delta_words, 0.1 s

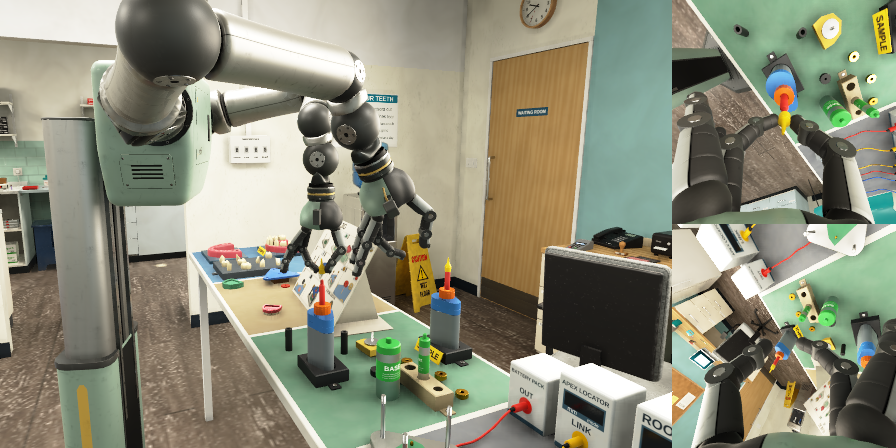R 131 179 801, 43 87 24, -90 44 2, 27, tips 0 -23 145, 23 103 129, 0 22 147, -23 102 129. L -31 271 1003, 1 100 0, 99 -1 -17, 10, tips 0 15 145, 23 -89 140, 0 -13 146, -23 -79 144. Base. Camera 525, 0 17 98, 100 0 0

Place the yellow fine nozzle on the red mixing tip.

R right 0 close 1t500500500i500499500m500500500r500499500 L down 8 near 3 tipleft 2 close 10t500492496i500500500m500514494r500500500 B500500500
